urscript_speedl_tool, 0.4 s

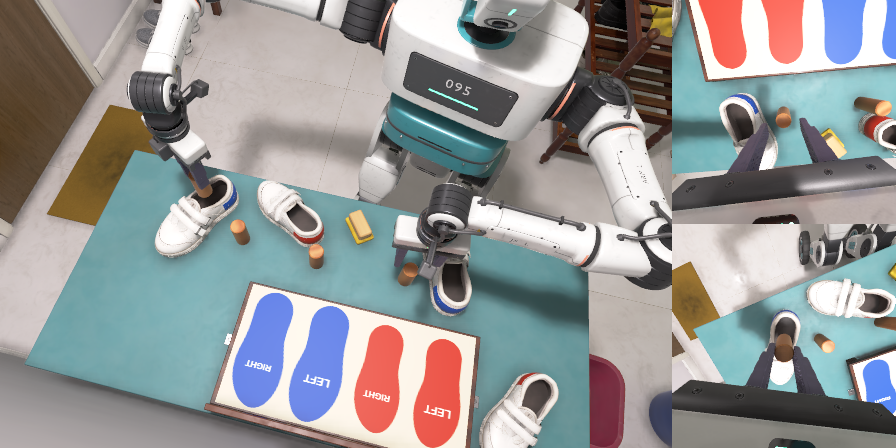R -271 802 466, 0 100 0, 73 0 -69, 32. L 192 839 289, 0 100 0, -99 0 17, 58. Base. Camera 961, 3 91 41, 100 -3 0

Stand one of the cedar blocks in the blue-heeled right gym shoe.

speedl(in_tool([-0.002, -0.001, 0.138, 0.00, 0.00, 0.00]), a=5) # right
rq_move(254) # right
speedl(in_tool([-0.003, -0.002, 0.104, 0.00, 0.00, 0.00]), a=5) # left
rq_move(139) # left
set_base([0.000, 0.000, 0.000])
